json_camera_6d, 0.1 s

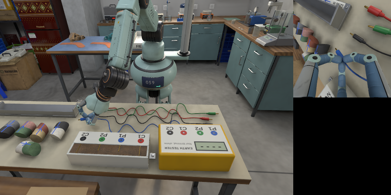R -257 89 724, -59 63 51, 80 53 27, 5, tips 0 -10 132, 10 5 133, -9 5 132. Base. Camera 516, -3 -83 -56
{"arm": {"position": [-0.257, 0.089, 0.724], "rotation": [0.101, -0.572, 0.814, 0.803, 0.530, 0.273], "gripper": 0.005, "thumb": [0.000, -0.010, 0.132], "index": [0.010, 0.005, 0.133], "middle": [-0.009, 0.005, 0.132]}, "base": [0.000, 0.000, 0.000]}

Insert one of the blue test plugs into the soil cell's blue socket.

{"arm": {"position": [-0.245, 0.077, 0.712], "rotation": [0.169, -0.570, 0.804, 0.839, 0.511, 0.186], "gripper": 0.000, "thumb": [0.000, -0.009, 0.131], "index": [0.007, 0.004, 0.130], "middle": [-0.006, 0.003, 0.130]}, "base": [0.000, 0.000, 0.000]}
